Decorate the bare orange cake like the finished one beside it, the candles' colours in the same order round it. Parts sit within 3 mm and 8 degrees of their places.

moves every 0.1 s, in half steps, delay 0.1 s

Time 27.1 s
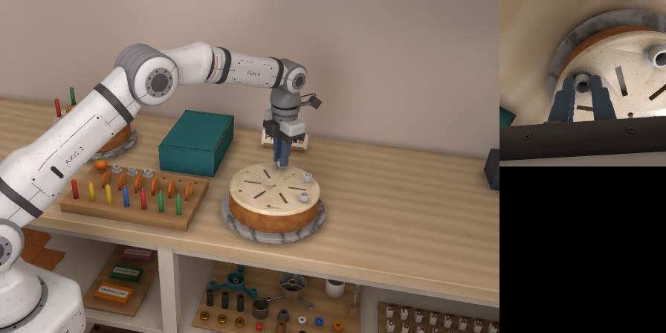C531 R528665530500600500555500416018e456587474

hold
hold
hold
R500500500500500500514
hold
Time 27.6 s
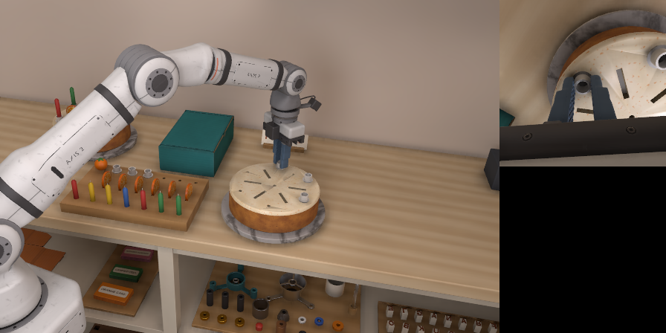C531 R528666530500600500555500416018e456587474

hold
hold
hold
R500500497
R500490497
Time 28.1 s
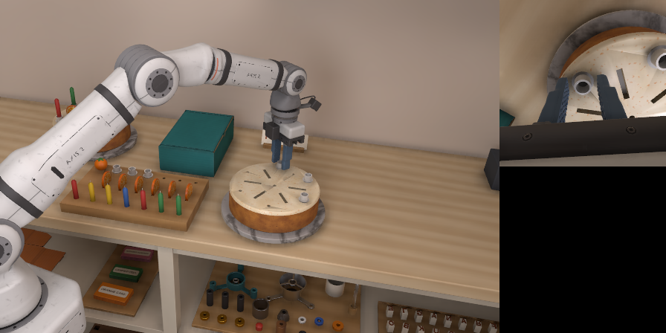C531 R528666530500600500555500416032e456587474

R500472500
R486452502
R463438502
R435440504
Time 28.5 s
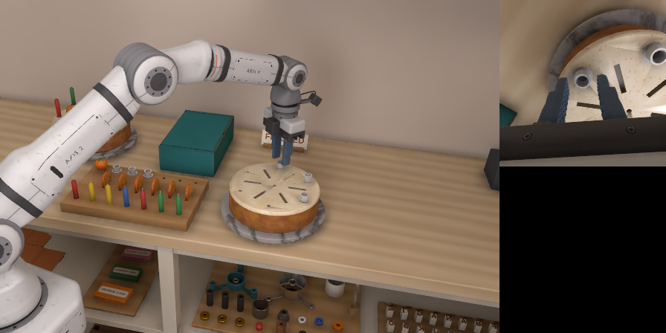C531 R526660530500600500555500416032e453583473

R409458504
R394480508
R390494507
R390504507
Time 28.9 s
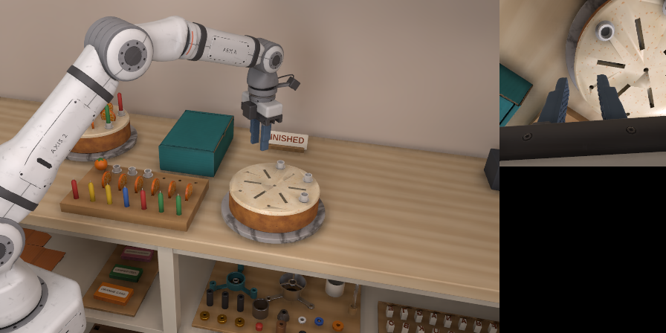C531 R508652531500600500555500416032e440569470

R390512507
R390516507
R391518506
R392522507
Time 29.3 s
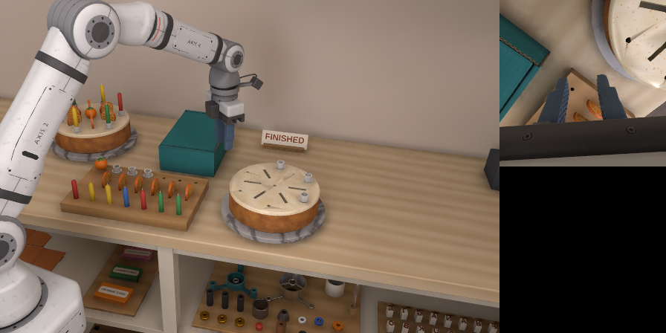C531 R486655533500600500555500416032e428561467

R392524507
R392528507
R394530505
R398534506
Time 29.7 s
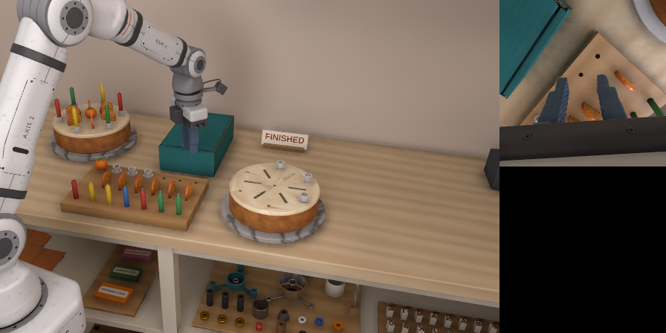C531 R464660534500600500555500416032e418556466

R401538506
R412538507
R429538504
R456536502
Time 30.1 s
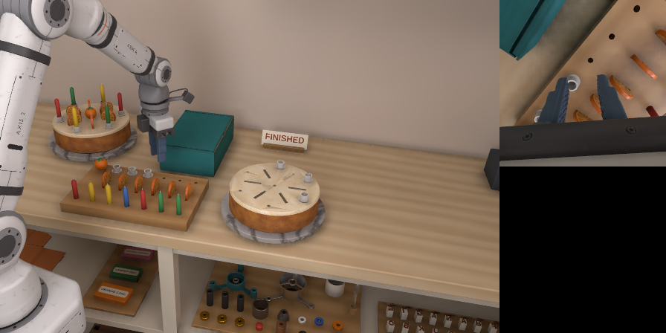C531 R445668535500600500555500416032e412555468

R480530500
R496520499
hold
hold
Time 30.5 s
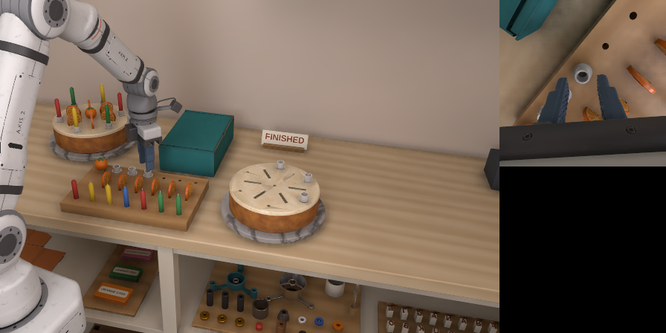C531 R441673535500600500555500416032e411556470

hold
R500508500
R500518500
R500524500
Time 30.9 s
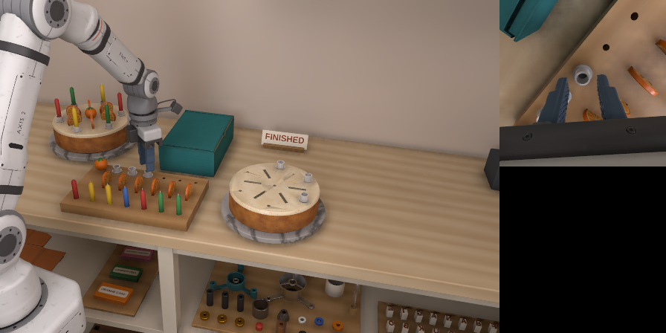C531 R441675536500600500555500416032e412557471

R500522500
R500516500
R500510500
R500506500
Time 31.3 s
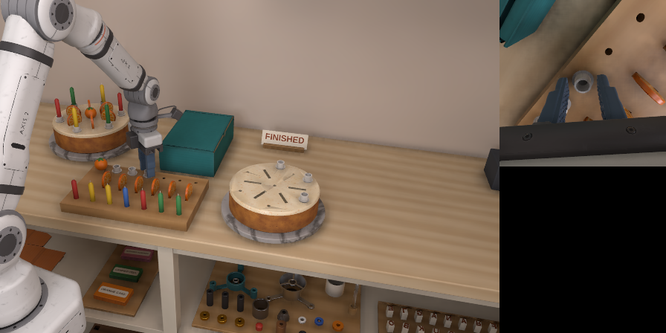C531 R441679536500600500555500416032e413558472

hold
hold
R500498500500500500468
hold
hold
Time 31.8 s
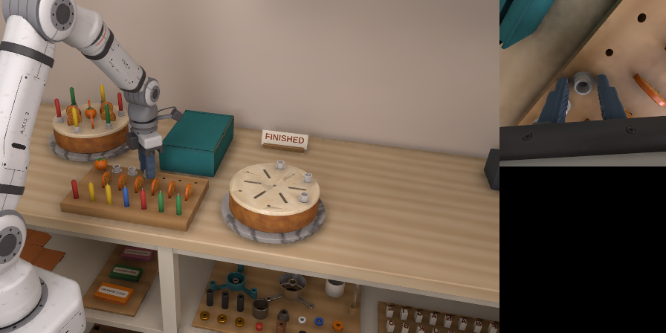C531 R441679536500600500555500416028e413558473

hold
hold
hold
R498496499
R498480499
